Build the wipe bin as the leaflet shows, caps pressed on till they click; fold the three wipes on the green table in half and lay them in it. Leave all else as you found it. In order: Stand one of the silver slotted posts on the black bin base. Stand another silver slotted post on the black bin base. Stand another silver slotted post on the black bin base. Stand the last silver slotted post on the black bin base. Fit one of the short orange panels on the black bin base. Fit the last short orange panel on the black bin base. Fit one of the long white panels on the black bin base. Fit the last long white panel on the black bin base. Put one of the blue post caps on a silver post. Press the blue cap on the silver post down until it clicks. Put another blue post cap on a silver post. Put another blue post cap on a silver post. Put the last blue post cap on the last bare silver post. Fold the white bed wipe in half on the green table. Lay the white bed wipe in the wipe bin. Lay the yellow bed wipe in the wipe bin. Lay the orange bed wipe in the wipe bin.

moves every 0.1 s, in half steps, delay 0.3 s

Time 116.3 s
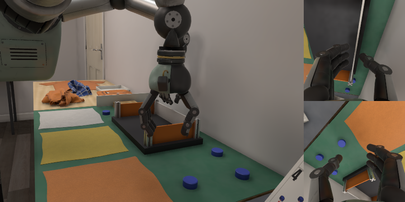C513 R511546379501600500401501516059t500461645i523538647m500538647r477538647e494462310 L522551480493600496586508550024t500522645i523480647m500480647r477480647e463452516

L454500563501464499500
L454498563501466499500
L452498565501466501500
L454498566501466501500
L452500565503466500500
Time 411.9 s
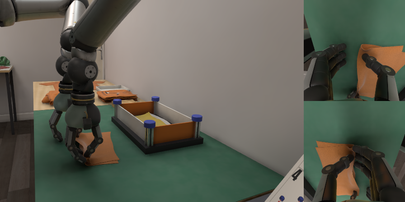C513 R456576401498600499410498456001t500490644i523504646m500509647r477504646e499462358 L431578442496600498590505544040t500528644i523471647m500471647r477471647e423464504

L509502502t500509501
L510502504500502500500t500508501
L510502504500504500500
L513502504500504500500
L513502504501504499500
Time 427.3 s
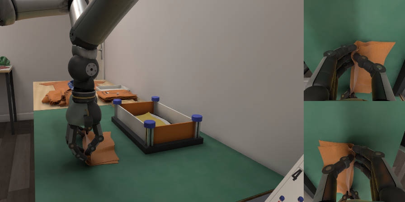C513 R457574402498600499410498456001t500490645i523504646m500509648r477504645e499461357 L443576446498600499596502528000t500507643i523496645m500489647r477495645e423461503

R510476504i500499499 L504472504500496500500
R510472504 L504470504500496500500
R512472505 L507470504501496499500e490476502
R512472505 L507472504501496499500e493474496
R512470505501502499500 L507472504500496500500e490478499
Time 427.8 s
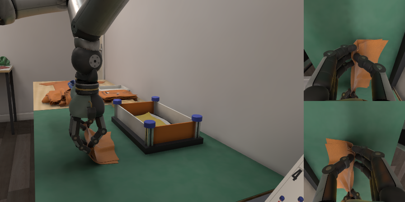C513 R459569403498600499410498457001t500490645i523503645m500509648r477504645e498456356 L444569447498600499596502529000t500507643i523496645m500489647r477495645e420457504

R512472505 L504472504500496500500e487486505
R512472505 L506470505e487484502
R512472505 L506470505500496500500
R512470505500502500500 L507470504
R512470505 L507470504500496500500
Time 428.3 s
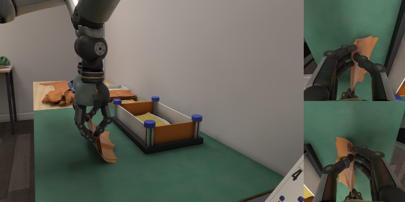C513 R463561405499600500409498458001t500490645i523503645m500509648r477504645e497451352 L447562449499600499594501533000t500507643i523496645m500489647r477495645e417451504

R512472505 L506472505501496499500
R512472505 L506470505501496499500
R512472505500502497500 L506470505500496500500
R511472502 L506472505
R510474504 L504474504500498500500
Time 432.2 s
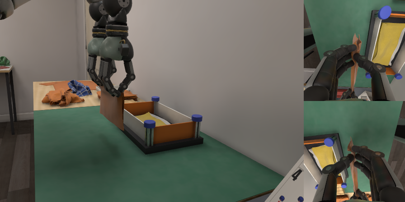C513 R478532415499600500409500458001t500490645i523503645m500509648r477504646e491434346 L458532458500600500591500542000t500507643i523496645m500489647r477495645e405435504

R535472527 L532472527
R537478528 L535478527
R538486529 L537486528
R540490531 L538490529501498501500
R540494531 L540494531e523496480
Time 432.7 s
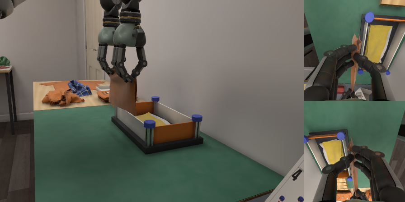C513 R487523423500600500410500457001t500490645i523503645m500509648r477504646e487430349 L466523465500600500590500543000t500507643i523496645m500489647r477495645e404432503

R541496529 L541496529501500499500
R540498528 L541498529
R540500528500498500500 L541500529
R543500530 L541498529
R543498530 L540498531
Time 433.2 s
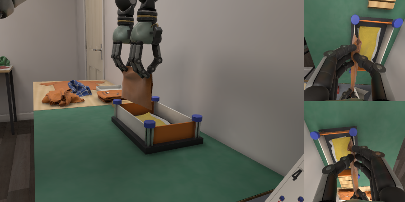C513 R498521431500600500410500457001t500490645i523503645m500509648r477504646e485431358 L477521474500600500590500543000t500507643i523496645m500489647r477495645e408431499

R541498529 L540498531
R540498528 L541498529
R540500528 L541500529
R541504529 L541504529
R541510526 L540508528
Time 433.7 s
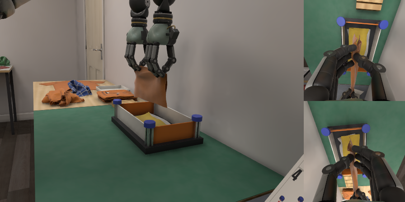C513 R510521440499600500410499456001t500490645i523503645m500509648r477504646e483434369 L489521482500600500590500543000t500507643i523496645m500489647r477495645e415433495

R539514525 L539512525
R535520521 L535520521
R531526517 L529526518
R522530512 L522530512
R517530508 L517530508
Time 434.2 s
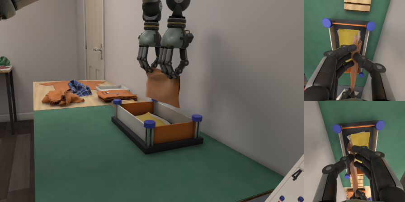C513 R521524448499600500410499456001t500490645i523503645m500509648r477504646e478441383 L501524490500600500590500543000t500507643i523496645m500489647r477495645e425437488

R513526504 L512526505
R507524501 L509522502
R506518500 L507516501
R506514500 L504512501
R504508498 L503508500
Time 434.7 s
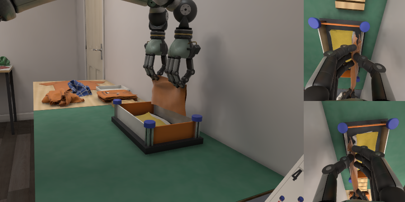C513 R527532452500600500410500456001t500490645i523503645m500509648r477504646e476451391 L506532494500600500590500543000t500507643i523496645m500489647r477495645e431444485

R500504497 L501504499
L499502499
R497500494
hold
hold
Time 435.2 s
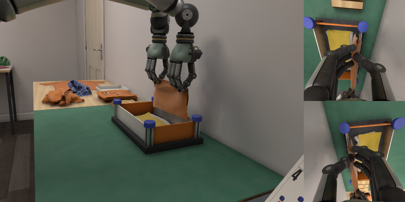C513 R529535453500600500410500456001t500490645i523503645m500509648r477504646e476455393 L508535495500600500590500543000t500507643i523496645m500489647r477495645e433447485

hold
hold
hold
R497498492 L496498496
hold
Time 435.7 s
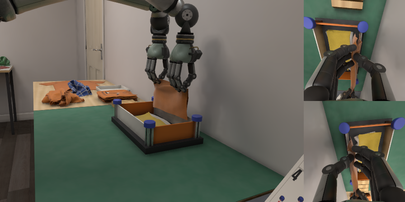C513 R529535452500600500410500456001t500490645i523503645m500509648r477504646e476455393 L508535495500600500590500543000t500507643i523496645m500489647r477495645e433447485

hold
hold
hold
hold
hold
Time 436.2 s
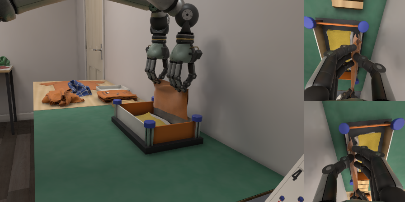C513 R529535452500600500410500456001t500490645i523503645m500509648r477504646e477454392 L508535494500600500590500543000t500507643i523496645m500489647r477495645e433447485

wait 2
R494502495 L497500497
R494506495499502501500 L494504497499500501500
R493512493 L493510496
R490518493500500503500 L490514496499498504500
R488520489499500504500 L488518495499498504500
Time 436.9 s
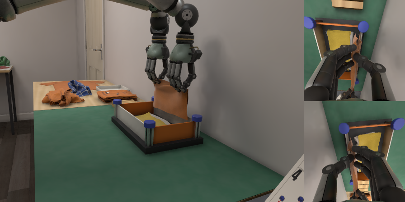C513 R528535452500600500410500456001t500490645i523503645m500509648r477504646e477454392 L508535494500600500590500543000t500507643i523496645m500489647r477495645e433447485

R485522489497500506500 L487520494499500504500
R482522490497502506500 L483522492497500506500
R481522488 L480522490497500506500
R480522487497500503500 L480522490497500506500
R481520485497500506500 L480520490497500506500
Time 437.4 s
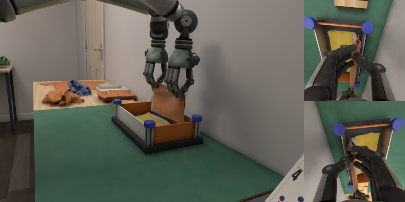C513 R526540451496600498410496456001t500490645i523503645m500509648r477504646e477457392 L506540493497600499590504544000t500507643i523496645m500489647r477495645e434449485

R480520487497500506500 L480520490
R480520487497500506500 L480520490499500504500
R478522488497500506500 L480520490497500506500
R481520488497500506500 L480520490497500506500e507510495
R481520485497500506500 L482520490497500506500
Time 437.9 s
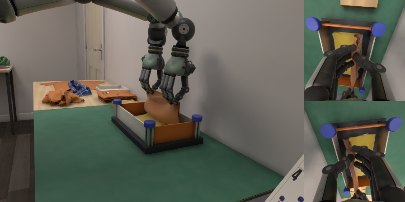C513 R521546449492600496410491457001t500490644i523503645m500509648r477504646e479458391 L501546491492600496590509544000t500507643i523496645m500489647r477495645e433452487

R481520485499500504500 L481518488497500506500
R481520488499500504500 L480520490497500506500
R478520488497500506500 L480520490497500506500
R480520487497500506500 L480520490496500504500
R480520487497500506500 L480520490496500504500
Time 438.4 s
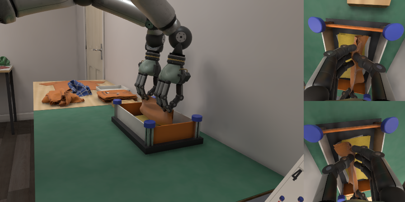C513 R516552446487599494411486457001t500490644i523503645m500509648r477504646e481460389 L496552489486599494589515543000t500507643i523496645m500489647r477495645e433454488

R481518488497500506500 L480518490497500506500
R481518488497500506500 L480518490497500506500
R480520487497500506500 L480518490497500506500
R480520487497500506500 L480518490497500506500
R480520487497500506500 L478520488497500506500
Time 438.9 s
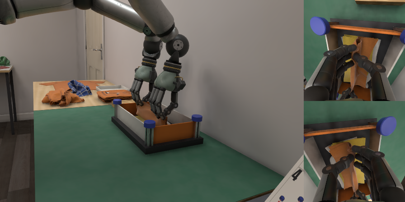C513 R511558444482598491412480457001t500490644i523503645m500509648r477504646e483463389 L491558486481598491588521543000t500507643i523496645m500489647r477495645e433457490

R480518487497500506500 L478520488497500506500
R481516488497500506500 L481516491499500504500
R482514490496500504500 L484514491499500504500
R487510491 L488510492
R493506493 L491504495500500503500
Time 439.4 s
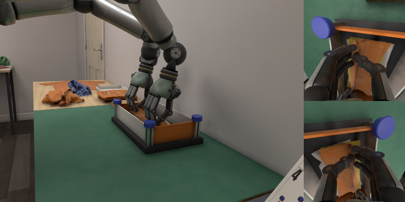C513 R506564441476597489413474458001t500490644i523503645m500509648r477504646e484466388 L486564484476596488587527542000t500506643i523496645m500489647r477495645e433460491

hold
L497498497
hold
R497498497
Rt500506497 Lt500497499m500506498
